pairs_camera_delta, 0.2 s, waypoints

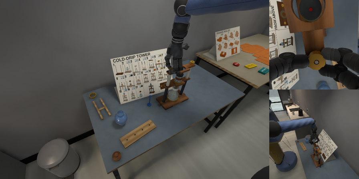R 229 -122 786, 0 73 68, 27 65 -71, 16, tips 0 -19 157, 15 21 160, -15 19 158. Base. Head -10 43. Camera 775, 0 -73 -69

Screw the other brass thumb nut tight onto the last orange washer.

position x=-1 y=+1 z=-2 rotation rx=+0.5 ry=+17.2 rz=+16.1 grip=-15 thumb thumb_x=+0 thumb_y=+13 thumb_z=-7 index index_x=+0 index_y=-14 index_z=-6 middle middle_x=+0 middle_y=-7 middle_z=-3 | base forward=+0 left=+0 turn_left=+0.0
